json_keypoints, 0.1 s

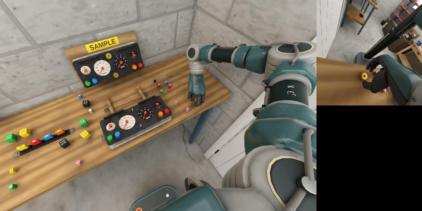R 421 -389 39, 0 1 -100, -93 37 1, 36, tips 15 22 124, 24 72 125, 7 72 125, -10 41 66, -21 40 59. Base. Camera 119 -37 598, 51 -24 -82, -43 -90 0
{"arm": {"points": [421.7, -390.3, 158.8, 447.3, -399.3, 38.7, 395.5, -379.0, 39.0], "thumb": [15.1, 21.7, 124.5], "index": [23.7, 72.1, 125.5], "middle": [6.6, 72.4, 125.3], "ring": [-9.8, 40.6, 66.0], "little": [-21.0, 39.6, 59.1]}, "base": [0.0, 0.0, 0.000]}

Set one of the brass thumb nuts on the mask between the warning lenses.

{"arm": {"points": [420.3, -390.2, 155.8, 446.8, -399.2, 35.8, 394.6, -379.0, 35.9], "thumb": [15.2, 21.4, 124.5], "index": [23.7, 72.6, 125.4], "middle": [6.6, 72.5, 125.2], "ring": [-9.8, 40.5, 65.5], "little": [-21.5, 39.5, 58.5]}, "base": [-0.1, 0.1, 0.000]}
